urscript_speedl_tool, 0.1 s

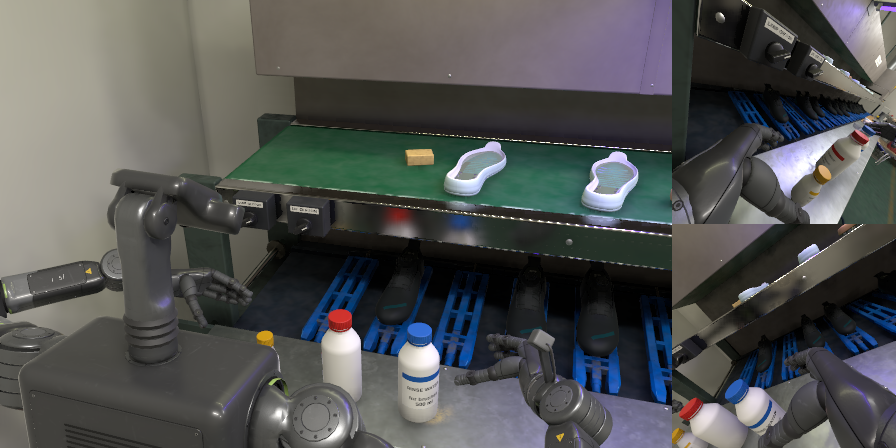R 208 687 848, -74 39 55, 60 0 80, 96, tips 15 -13 123, 21 106 124, 4 106 126, -13 107 122, -28 101 104. L -245 723 1073, 70 46 -55, -62 0 -78, 96, tips 15 12 123, 21 -106 124, 4 -106 125, -13 -107 121, -28 -105 102. Camera 854, -2 45 89, 100 4 0

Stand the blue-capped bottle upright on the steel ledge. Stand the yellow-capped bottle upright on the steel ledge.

speedl(in_tool([-0.007, 0.014, 0.002, 0.00, 0.00, 0.00]), a=5) # right
rq_move(0) # right
set_thumb([0.000, 0.000, 0.000]) # right
set_index([0.000, 0.000, 0.000]) # right
set_middle([0.000, 0.000, 0.000]) # right
set_ring([0.000, 0.000, 0.000]) # right
set_little([0.000, 0.000, 0.000]) # right
speedl(in_tool([-0.003, -0.013, 0.007, 0.00, 0.00, 0.00]), a=5) # left
rq_move(2) # left
set_thumb([0.000, 0.000, 0.000]) # left
set_index([0.000, 0.000, 0.000]) # left
set_middle([0.000, 0.000, 0.000]) # left
set_ring([0.000, 0.000, 0.000]) # left
set_little([0.000, 0.000, 0.000]) # left
